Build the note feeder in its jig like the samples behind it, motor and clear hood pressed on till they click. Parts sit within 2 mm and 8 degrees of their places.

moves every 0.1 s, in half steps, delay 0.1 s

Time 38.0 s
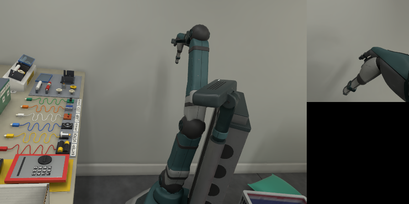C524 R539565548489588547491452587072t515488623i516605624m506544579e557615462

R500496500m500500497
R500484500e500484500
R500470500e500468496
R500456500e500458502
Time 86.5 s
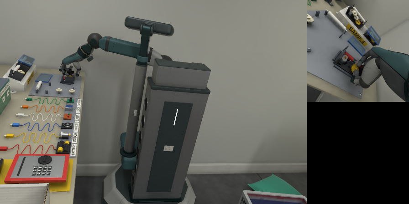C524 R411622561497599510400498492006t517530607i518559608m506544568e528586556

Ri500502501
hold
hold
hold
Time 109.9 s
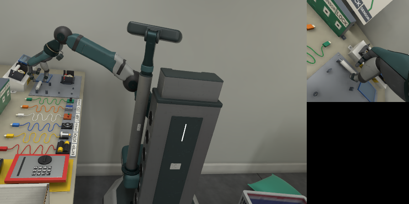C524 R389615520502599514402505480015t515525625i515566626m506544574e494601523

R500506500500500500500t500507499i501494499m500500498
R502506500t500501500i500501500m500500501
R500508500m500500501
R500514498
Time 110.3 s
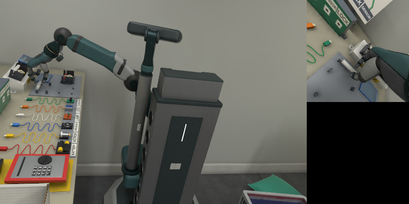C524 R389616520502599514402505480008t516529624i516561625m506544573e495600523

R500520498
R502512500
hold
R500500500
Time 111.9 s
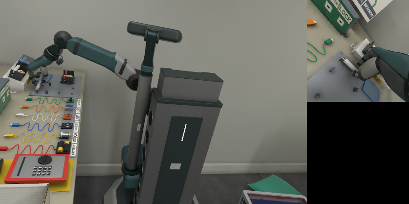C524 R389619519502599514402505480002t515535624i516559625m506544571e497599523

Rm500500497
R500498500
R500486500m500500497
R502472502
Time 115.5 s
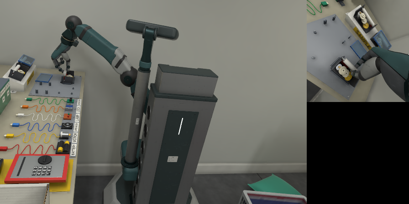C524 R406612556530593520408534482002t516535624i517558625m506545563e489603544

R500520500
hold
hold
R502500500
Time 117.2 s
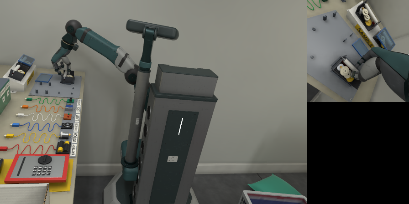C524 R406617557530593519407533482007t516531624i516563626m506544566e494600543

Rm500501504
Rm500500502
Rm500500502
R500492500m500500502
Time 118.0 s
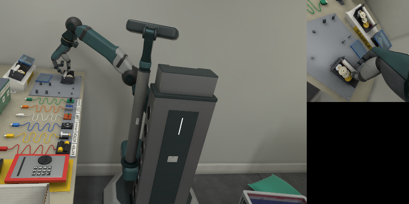C524 R405613556529594519407532483011t516528624i515565626m506544573e490603544

R448492485496514524500
R444498483494514526500i500505500
R444498483492514526500
R448504483492512526500
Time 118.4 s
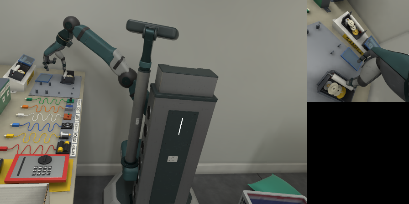C524 R394611553515598514402516491044t516506624i515587626m506544574e487605543

R450518485492510524500
R466526487494508518500
R484530492
R496522498
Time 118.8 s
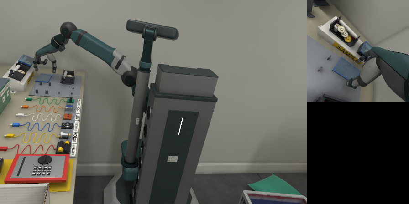C524 R383614550500600509400500498045t516505624i515588625m506544574e491602541

R498510500500500502500
hold
hold
hold
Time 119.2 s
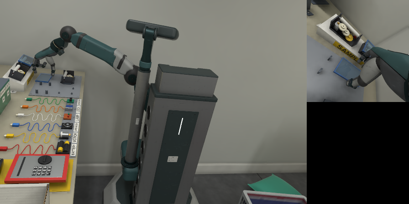C524 R383617549499600509400499499045t516505624i515588625m506544574e493600541

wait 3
R506500500498502498500t500513500i500488500
R510500502496506494500
R514498502494508494500t500512500i500488500
R514500502494508492500t500509500i500488500
R516498502496506492500t500508500i500489500
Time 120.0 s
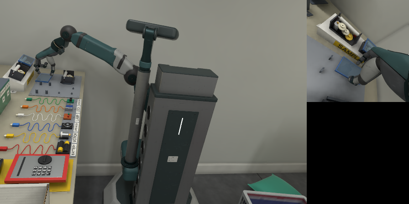C524 R385617549502600506400502502027t516517624i515576625m506544574e494600541

R512500502496506492500t500508500i500494500
R514498502494508492500t500501499i500496499
R514500502494508492500t500509498i501488497m500500498
R514498502496506494500t500503499i500496499m499500500
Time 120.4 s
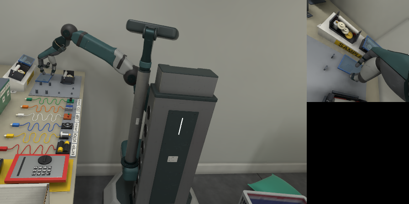C524 R388617550508600502401508508014t515526624i515566625m506544574e492601541

R512498500496506494500t501511498i502491498m500500499
Rt499498501i499506501m500500501
Ri499507502m500500501
hold
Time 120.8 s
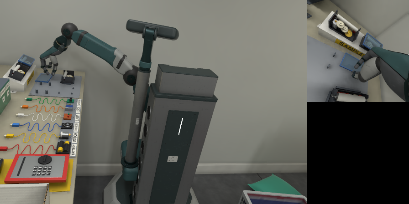C524 R390616549512599498401512512003t516533623i517558624m506544573e492601542

Rt500498501
hold
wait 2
R500508502
R500516502
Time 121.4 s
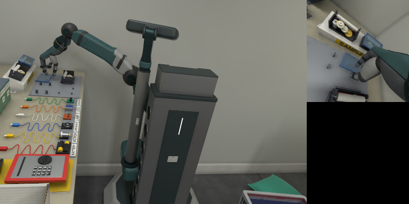C524 R390616549512599498401512512011t515528625i515565626m506544574e492601542

R502514500
R502506500
R500502500
hold
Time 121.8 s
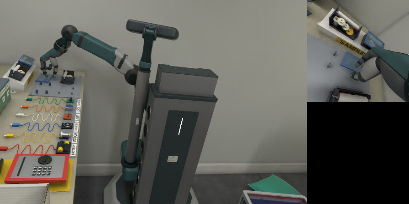C524 R390619550512599499401512512011t515528625i515565626m506544574e494600541

R504502500
R510502502
R512502504
R512502504
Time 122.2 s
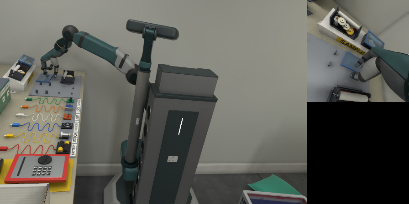C524 R391619550511599499401512512012t515528625i515566626m506544574e495599541

R508502502i499500499
hold
R502496502
R502488500
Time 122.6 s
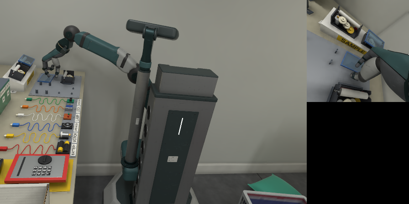C524 R393619550512599499401512512011t515528625i515565625m506544574e497598541

R500490500
Ri500500501
hold
hold
R498494500500498502500t500495500i500505500
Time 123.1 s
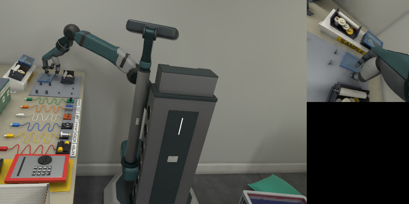C524 R393618550512599499401512512012t515528625i515566625m506544574e496598541

R494488500502498504500t500483500i500517500
R490490498504494506500t500479500i500521500
R486498498506492506500
R486502498506492508500
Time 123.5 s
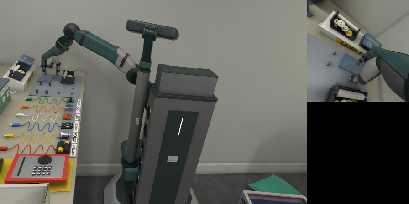C524 R391616550509600500401509510033t515514625i515581626m506544574e496599541

R484502498506492508500
R486500496506492510500
R484504498506492510500
R488500498506492508500
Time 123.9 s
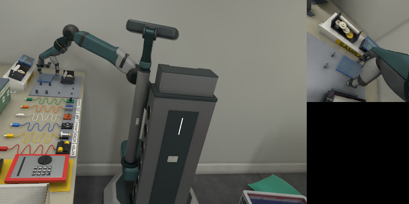C524 R388616550503600505400503503044t515506625i515587626m506544574e496598541

R490500498504494506500
hold
R498500500
hold
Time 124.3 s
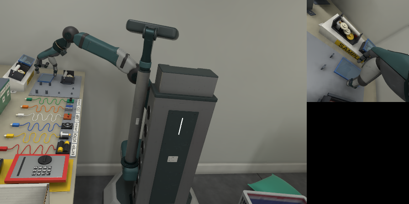C524 R385617550499600509400499499045t515506625i515587626m506544574e497598541

R500500500
hold
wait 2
R500512500
R500524500
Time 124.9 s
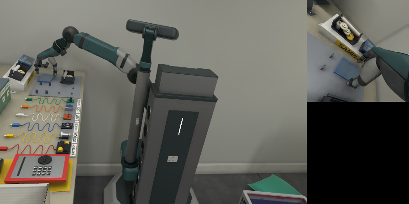C524 R385617550499600508400499499045t515506625i515587626m506544574e497598541

R502528500
R502524500
R502514500
R500508500
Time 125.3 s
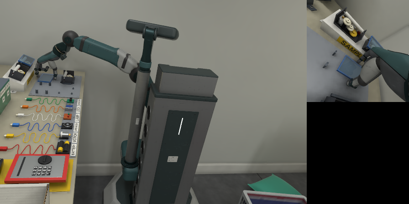C524 R385622550498600508400498499045t515506625i515587626m506544574e499596540

Rt500503500i500497500
hold
Ri500497500
Rt501504500i500497500
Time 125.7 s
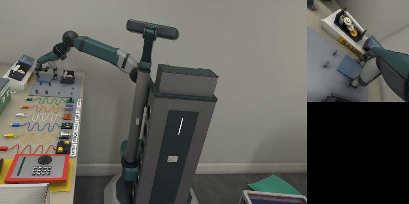C524 R386622550499600508400499499043t515507625i515585626m506544574e499596540

Ri500496500
hold
Ri500496500
Ri500496500
Ri500496500
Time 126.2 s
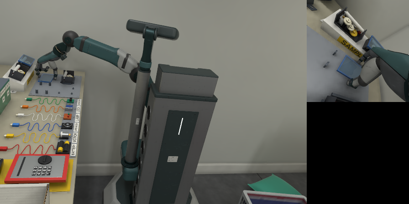C524 R386622550499600508400499499041t515507624i515581626m506544574e499596540

Rt501500500i500495500
Ri500495500
Ri500494500
Rt500501500i500494500
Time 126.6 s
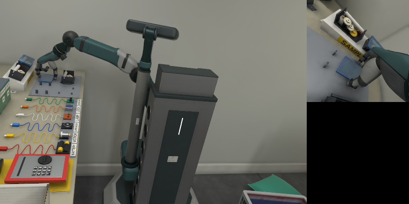C524 R385622550498600508400499499040t515506624i515578626m506544574e499596540

Ri500493499
Rt501504500i501495499
Rt501505500m500500498
Rm500500497
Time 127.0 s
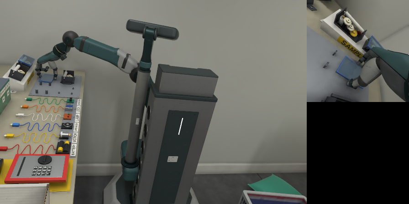C524 R385622550498600508400499499039t515506624i515575625m506544574e499596540

Rm500500497
Rm500500497
hold
hold
R500490500
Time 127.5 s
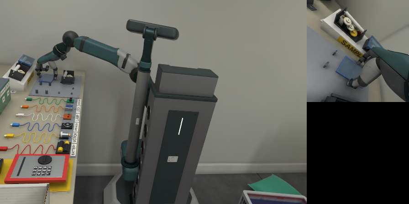C524 R386622550499600508400499499039t515506624i515576625m506544569e499596540

R502472500
R512448496500498502500
R528440487
R556458475500496500500
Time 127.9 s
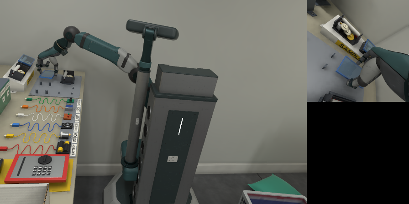C524 R386616549498600509400498499039t515506624i515576625m506544569e498597540

R581482464500494500500
R591494458500494500500
R585498458500494498500
R565498469500494498500
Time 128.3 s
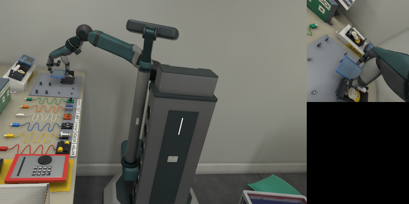C524 R404611541497600509400498495038t515506624i515576625m506544569e515589538

R544498479
R520500490
R506500496
hold
